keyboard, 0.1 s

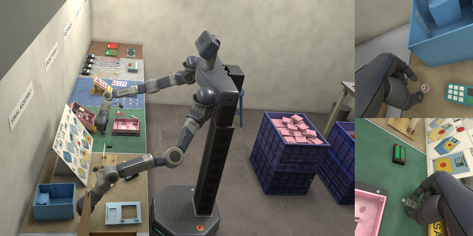R -337 1237 1697, 0 100 0, -18 0 -98, 4, tips 15 34 124, 15 62 125, 7 44 71, -10 40 63, -21 39 57. L -276 1203 991, 0 100 0, 81 0 59, 12, tips 15 -28 124, 16 -67 125, 6 -44 74, -10 -41 66, -21 -39 59. Base. Camera 1255, 7 53 84, 99 -13 0

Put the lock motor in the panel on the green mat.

R> d1 r9 w1 e1 x4 ring 0 0 -1
